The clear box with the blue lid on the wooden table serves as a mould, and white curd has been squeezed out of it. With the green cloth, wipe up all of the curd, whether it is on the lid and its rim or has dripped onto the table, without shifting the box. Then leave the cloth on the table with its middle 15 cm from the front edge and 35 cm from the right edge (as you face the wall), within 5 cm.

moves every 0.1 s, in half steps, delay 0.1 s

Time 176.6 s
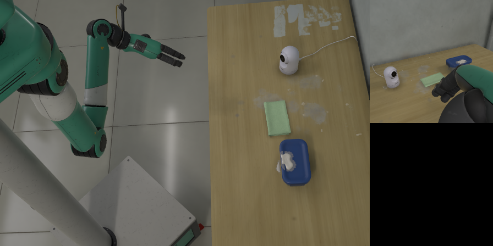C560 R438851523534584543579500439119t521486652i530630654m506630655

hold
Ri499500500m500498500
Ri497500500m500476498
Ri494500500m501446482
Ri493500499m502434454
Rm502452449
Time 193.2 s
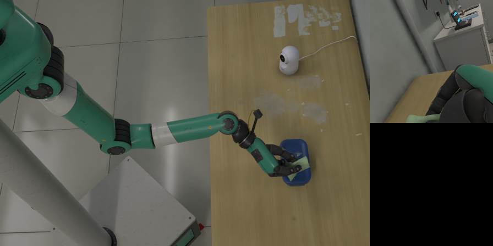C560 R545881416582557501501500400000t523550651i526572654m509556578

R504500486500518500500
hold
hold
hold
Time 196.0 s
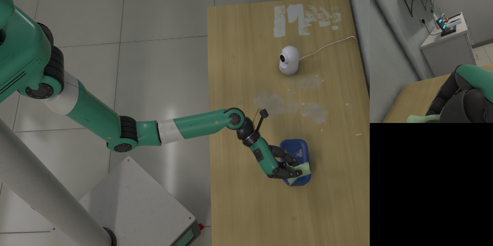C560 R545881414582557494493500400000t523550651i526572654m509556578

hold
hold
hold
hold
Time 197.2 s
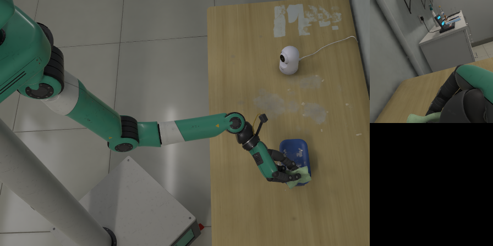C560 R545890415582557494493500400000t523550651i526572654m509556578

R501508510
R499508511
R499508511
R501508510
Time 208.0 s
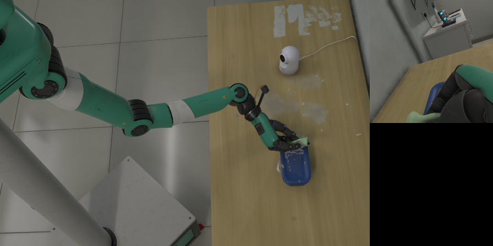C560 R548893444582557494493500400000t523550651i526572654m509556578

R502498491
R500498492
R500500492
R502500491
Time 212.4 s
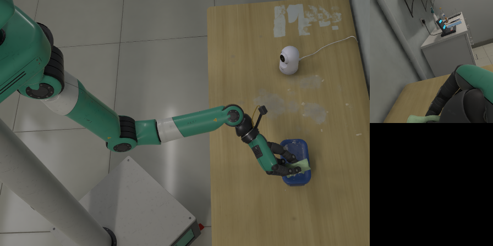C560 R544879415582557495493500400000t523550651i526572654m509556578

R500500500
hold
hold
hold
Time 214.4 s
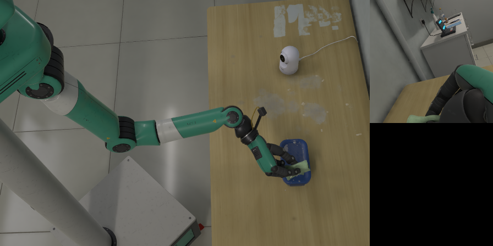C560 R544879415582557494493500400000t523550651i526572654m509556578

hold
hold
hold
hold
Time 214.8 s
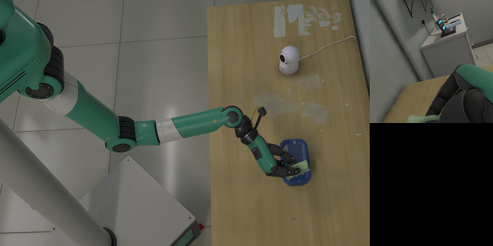C560 R544879415582557494493500400000t523550651i526572654m509556578

hold
hold
hold
hold
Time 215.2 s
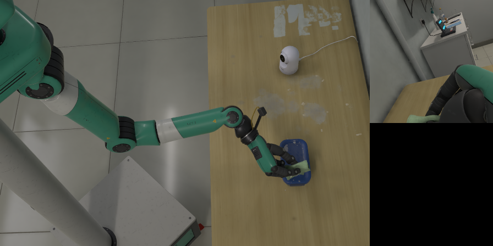C560 R544879415582557494493500400000t523550651i526572654m509556578

hold
hold
hold
hold
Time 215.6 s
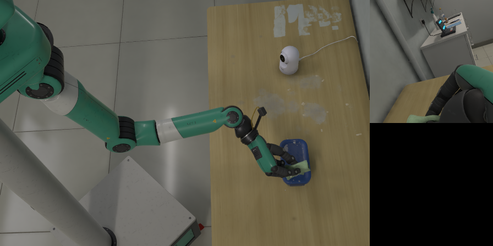C560 R544879415582557494493500400000t523550651i526572654m509556578

hold
hold
hold
hold
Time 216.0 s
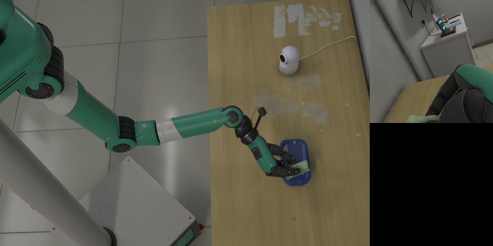C560 R544879415582557494493500400000t523550651i526572654m509556578

hold
hold
hold
hold
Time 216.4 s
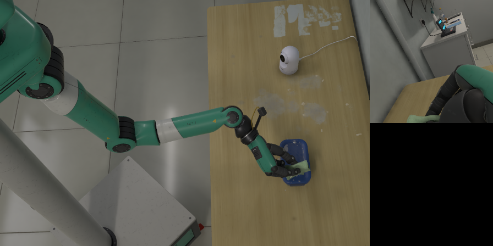C560 R544879415582557494493500400000t523550651i526572654m509556578

hold
hold
hold
hold
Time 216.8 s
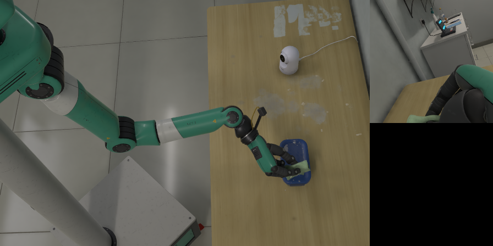C560 R544879415582557494493500400000t523550651i526572654m509556578

hold
hold
hold
hold
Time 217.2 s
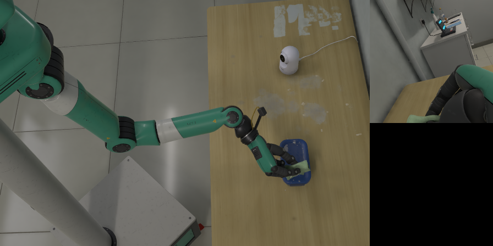C560 R544879415582557494493500400000t523550651i526572654m509556578

hold
hold
R511502480
R521508460
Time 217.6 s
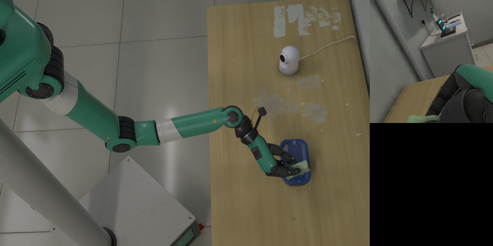C560 R545879413582557494493500400000t523550651i526572654m509556578

R522524468
R517538488
R510538505
R503532516
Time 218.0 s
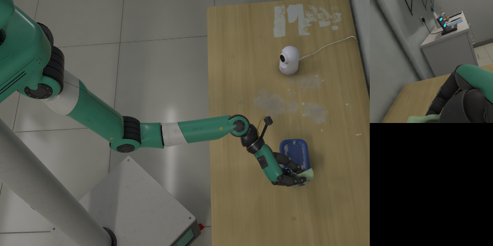C560 R549886410582557494493500400000t523550651i526572654m509556578

R499524519
R500516515
R502510512
R501508510
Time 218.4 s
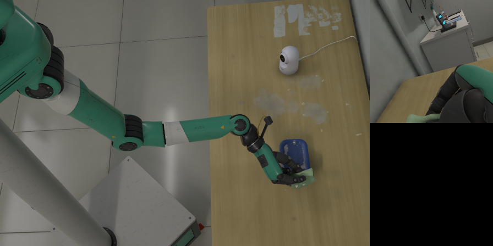C560 R549890413582557494493500400000t523550651i526572654m509556578

R500508508
R500510508
R501508510
R499506511
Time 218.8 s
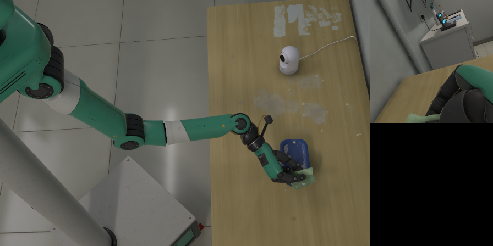C560 R549892415582557494493500400000t523550651i526572654m509556578

R499506511
R501504510
R500502508
R500500508
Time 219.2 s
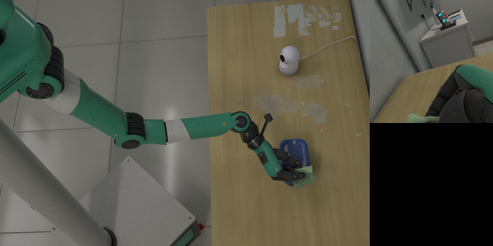C560 R549893417582557494493500400000t523550651i526572654m509556578

R500500508
R500500508
R500500508
R500498508
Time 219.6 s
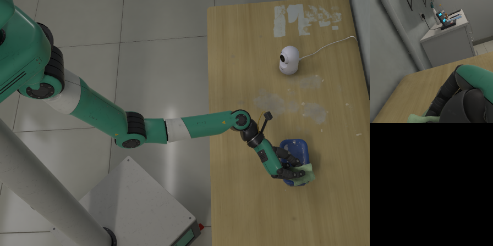C560 R549893419582557494493500400000t523550651i526572654m509556578

R500498508
R500500508
R502500508
R500500508
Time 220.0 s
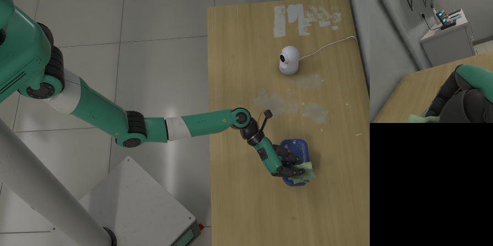C560 R550893421582557494493500400000t523550651i526572654m509556578

R500500508
R500500508
R500498508
R500500508
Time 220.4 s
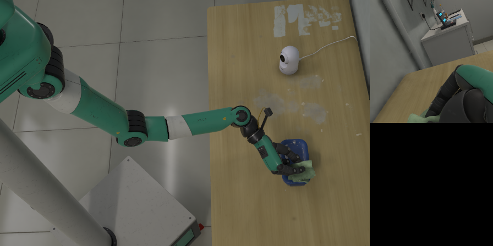C560 R549893423582557494493500400000t523550651i526572654m509556578

R500500508
R500500508
R500500508
R501500510
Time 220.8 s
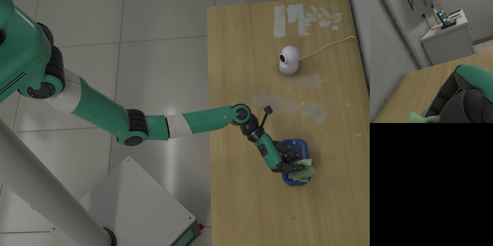C560 R550893425582557494493500400000t523550651i526572654m509556578

R501500510
R501500510
R499500511
R499498511
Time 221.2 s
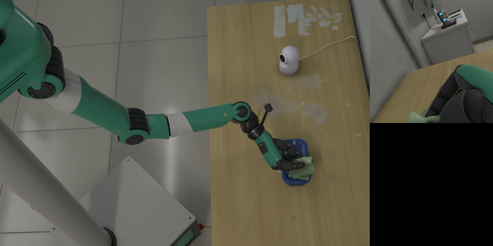C560 R550893427582557494493500400000t523550651i526572654m509556578

R501498510
R502500512
R500500515
R500500515
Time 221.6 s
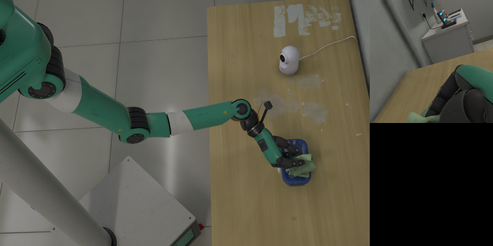C560 R550893430582557494493500400000t523550651i526572654m509556578

R500500515
R500500515
R500498515
R500498515
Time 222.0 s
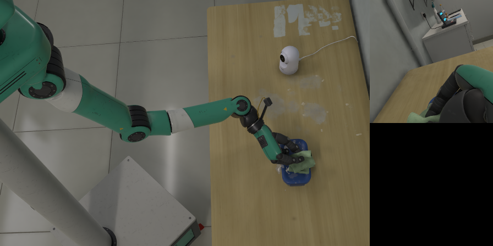C560 R550893433582557494493500400000t523550651i526572654m509556578

R500500515
R500500515
R500500515
R500500515
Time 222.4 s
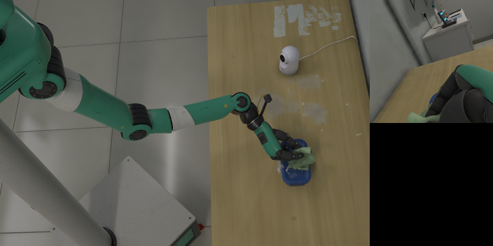C560 R550893436582557494493500400000t523550651i526572654m509556578

R500500515
R500498515
R502488512
R502476508
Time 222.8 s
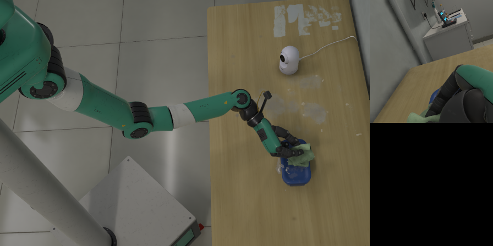C560 R550892439582557494493500400000t523550651i526572654m509556578

R500462500
R497450497
R488448502
R476458509
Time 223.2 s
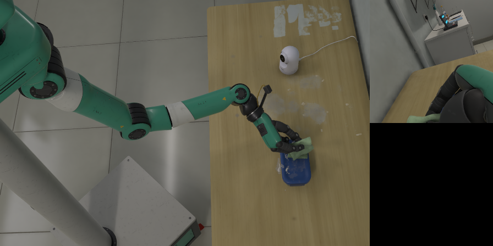C560 R549882439582557494493500400000t523550651i526572654m509556578

R466476519
R463494524
R476500516
hold
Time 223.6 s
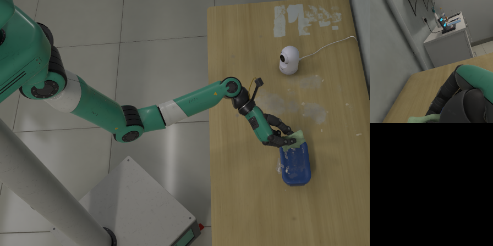C560 R542880443582557494493500400000t523550651i526572654m509556578

hold
hold
hold
hold
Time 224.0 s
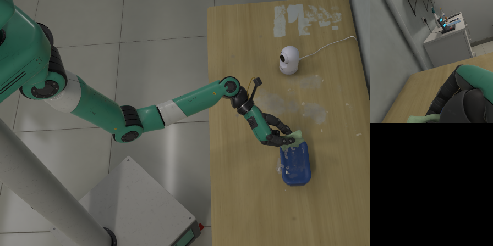C560 R542880443582557494493500400000t523550651i526572654m509556578

hold
hold
hold
hold
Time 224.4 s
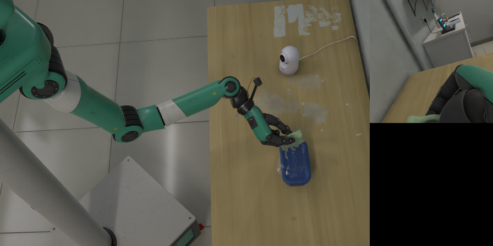C560 R542880443582557494493500400000t523550651i526572654m509556578

hold
hold
hold
hold
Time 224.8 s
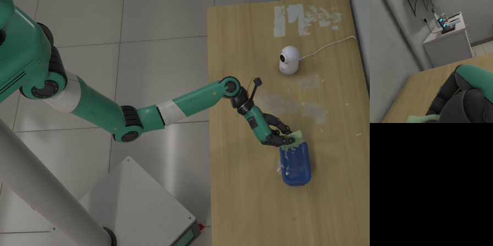C560 R542880443582557494493500400000t523550651i526572654m509556578

hold
hold
hold
hold
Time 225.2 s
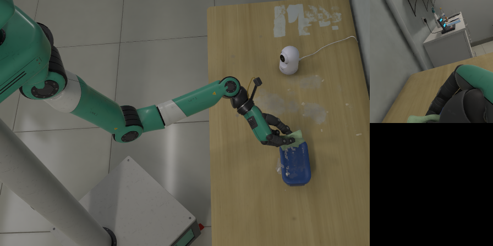C560 R542880443582557494493500400000t523550651i526572654m509556578

hold
hold
hold
hold
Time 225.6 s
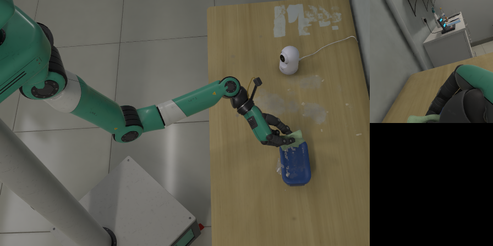C560 R542880443582557494493500400000t523550651i526572654m509556578

hold
hold
hold
hold
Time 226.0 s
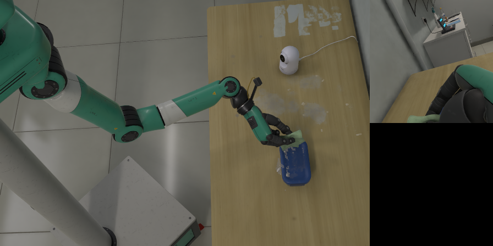C560 R542880443582557494493500400000t523550651i526572654m509556578

hold
hold
hold
hold
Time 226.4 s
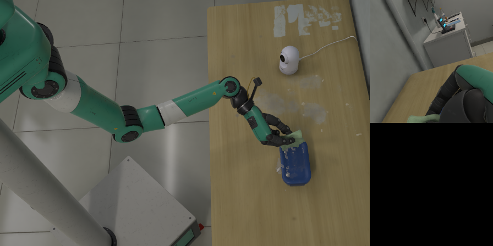C560 R542880443582557494493500400000t523550651i526572654m509556578

hold
hold
hold
hold
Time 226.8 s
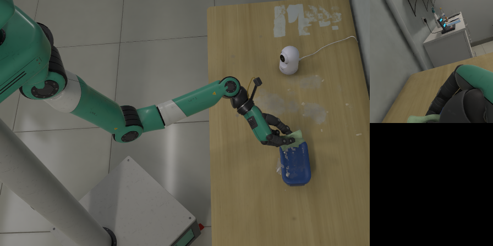C560 R542880443582557494493500400000t523550651i526572654m509556578

hold
hold
hold
hold
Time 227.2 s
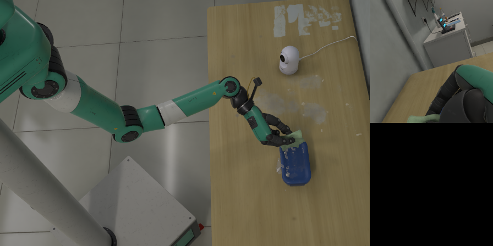C560 R542880443582557494493500400000t523550651i526572654m509556578

hold
hold
hold
hold
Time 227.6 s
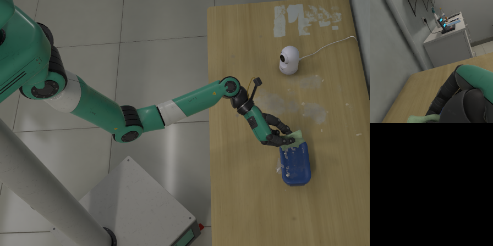C560 R542880443582557494493500400000t523550651i526572654m509556578

hold
hold
hold
hold
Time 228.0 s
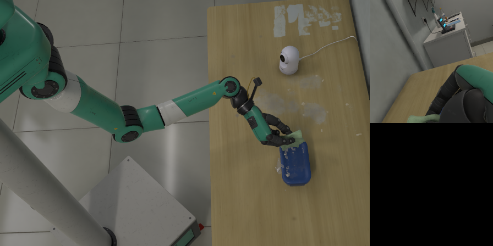C560 R542880443582557494493500400000t523550651i526572654m509556578

hold
hold
hold
hold
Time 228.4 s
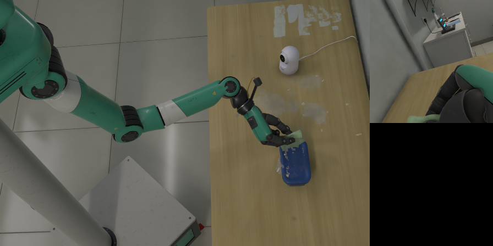C560 R542880443582557494493500400000t523550651i526572654m509556578

hold
hold
hold
hold
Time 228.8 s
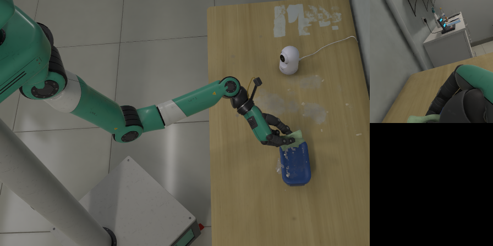C560 R542880443582557494493500400000t523550651i526572654m509556578

R499502525
R500506548
R500522542
R498538521
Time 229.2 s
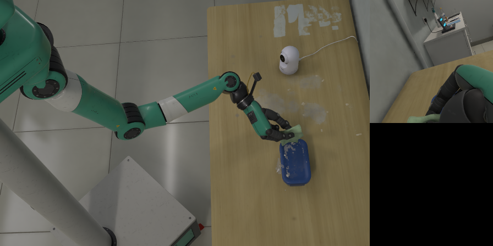C560 R542882450582557494493500400000t523550651i526572654m509556578

R498538501
R498532488
R499524482
R499518484
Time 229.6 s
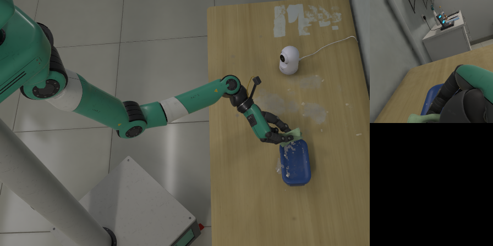C560 R542889449582557494493500400000t523550651i526572654m509556578

R500512487
R498510488
R498510488
R499510490
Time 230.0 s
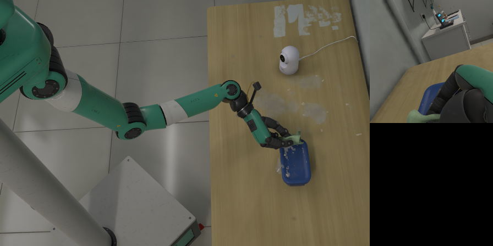C560 R542892446582557494493500400000t523550651i526572654m509556578

R501506489
R500504485
R500504485
R498502486
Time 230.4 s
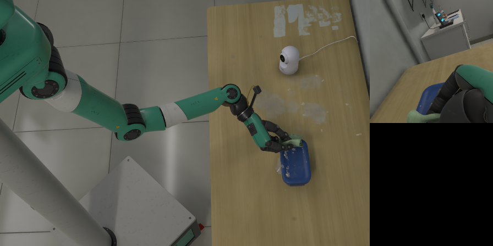C560 R542893443582557494493500400000t523550651i526572654m509556578

R498500488
R498500488
R500500487
R500500485
